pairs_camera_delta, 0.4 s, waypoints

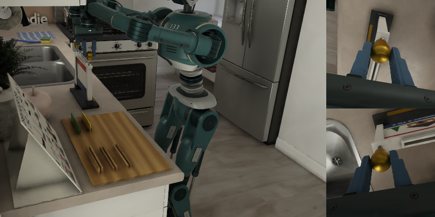R -420 -328 1771, -7 91 40, 43 39 -81, 29. L -323 -241 1594, -6 91 40, -90 13 -42, 29. Base. Camera 696, 6 -91 -40

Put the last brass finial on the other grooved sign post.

R: position x=-1 y=+4 z=+3 rotation rx=+0.4 ry=-7.7 rz=-4.1 grip=-5 | L: position x=-3 y=+6 z=+2 rotation rx=-0.1 ry=+5.8 rz=+2.1 grip=-4 | base forward=+0 left=+0 turn_left=+0.0
